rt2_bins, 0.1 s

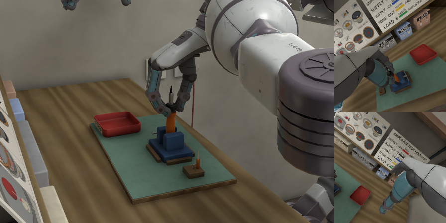R 535 -450 314, 0 0 -100, 100 0 0, 119, tips 21 -14 152, 30 130 154, 6 130 155. L 487 -205 125, -1 -2 -100, -99 15 0, 13, tips 21 -40 153, 34 -74 154, 9 -75 156. Camera 963 510 451, -51 -78 -37, -84 54 2

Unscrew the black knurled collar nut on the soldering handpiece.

0 128 128 128 128 128 128 0 128 128 128 128 128 128 128 128 128 128 128 128 129 128 126 223 128 129 128 128 127 128 128 127 128
